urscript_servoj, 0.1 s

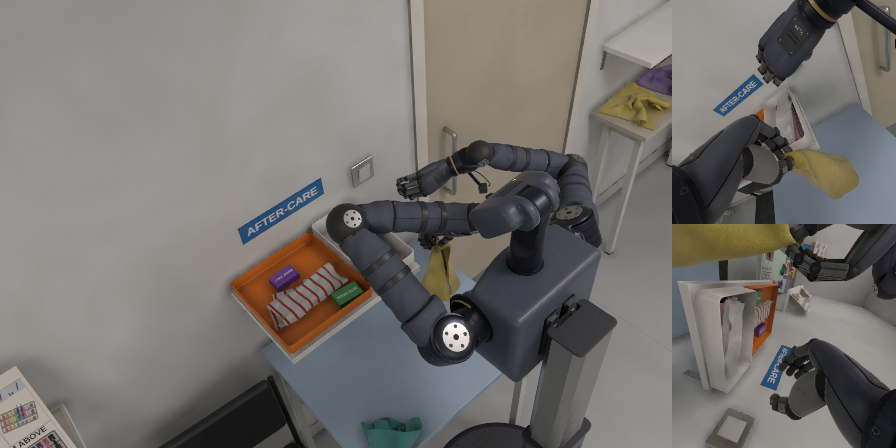R joints 62 54 -45 126 77 -50 -59, 521 -96 552, 85 22 -47, -25 97 0, 37, tips 14 21 124, 21 73 125, 4 73 125, -13 74 121, -27 75 109. L joints 124 8 -89 132 85 -98 127, 334 -24 517, 10 1 -99, -99 -8 -10, 1, tips 18 -41 123, 21 -58 125, 5 -56 125, -12 -53 122, -27 -55 109. Torso joints 880. Base. Camera -460 776 1763, 60 -37 -71, -63 -77 -13
servoj([1.0877, 0.9395, -0.7823, 2.2074, 1.3367, -0.8805, -1.0366]) # right
rq_move(157) # right
set_thumb([0.014, 0.021, 0.124]) # right
set_index([0.021, 0.073, 0.125]) # right
set_middle([0.004, 0.073, 0.125]) # right
set_ring([-0.013, 0.074, 0.121]) # right
set_little([-0.027, 0.075, 0.109]) # right
servoj([2.1682, 0.1353, -1.5555, 2.3025, 1.4879, -1.7083, 2.2202]) # left
rq_move(253) # left
set_thumb([0.018, -0.041, 0.123]) # left
set_index([0.021, -0.058, 0.125]) # left
set_middle([0.005, -0.056, 0.125]) # left
set_ring([-0.012, -0.053, 0.122]) # left
set_little([-0.027, -0.055, 0.109]) # left
set_torso([0.880])
set_base([0.000, 0.000, 0.0000])

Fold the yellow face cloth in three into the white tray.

set_little([-0.028, 0.075, 0.109]) # right
servoj([2.2789, 0.1907, -1.5093, 2.2578, 1.5732, -1.6948, 2.1197]) # left
rq_move(255) # left
set_thumb([0.017, -0.047, 0.121]) # left
set_index([0.021, -0.053, 0.124]) # left
set_middle([0.005, -0.055, 0.124]) # left
set_ring([-0.013, -0.053, 0.122]) # left
set_base([0.000, 0.000, 0.0001])
